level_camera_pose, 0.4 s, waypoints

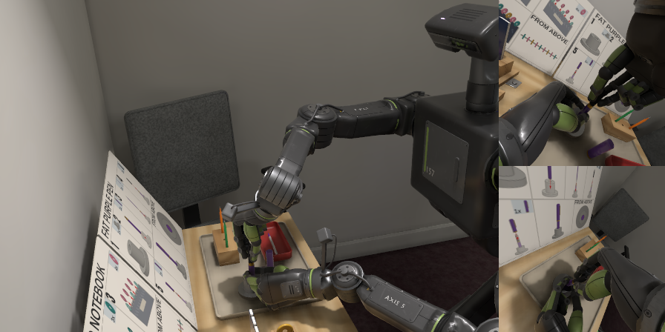R -43 616 923, 0 100 0, -54 0 84, 6, tips 15 33 124, 24 52 125, 6 54 126, -10 42 57, -22 41 51. L -37 667 922, -52 27 81, 84 0 54, 0, tips 15 -39 123, 16 -60 124, 7 -45 63, -10 -43 56, -22 -42 51. Base. Camera 723, -3 41 91, 100 7 0
R489654481500600500446500584006t500500500i500500500m500500500r500500500l500500500 L491667481448527581584500554000t500500500i500500500m500500500r500500500l500500500 B500500500

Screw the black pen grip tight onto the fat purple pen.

R489654481500600500402500518022t500496500i500513500m500511499r500499506l500498505 L491667481448527581584501554000t506464479i512549464
